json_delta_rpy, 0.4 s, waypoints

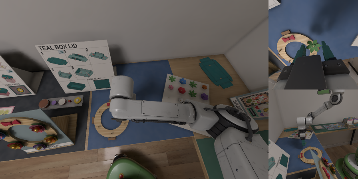R 586 319 76, 0 0 -100, 48 -88 0, 57. Base. Head 29 66. Camera 495 224 575, 36 20 -91, 48 -88 0

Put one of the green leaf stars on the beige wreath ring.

{"arm": {"position": {"x": -19.7, "y": 21.6, "z": -0.8}, "rotation": {"roll": 0.4, "pitch": 0.2, "yaw": 6.4}}, "base": {"forward": 0.0, "left": -0.1, "turn_left": 0.0}, "head": {"pan": -0.4, "tilt": -0.1}}
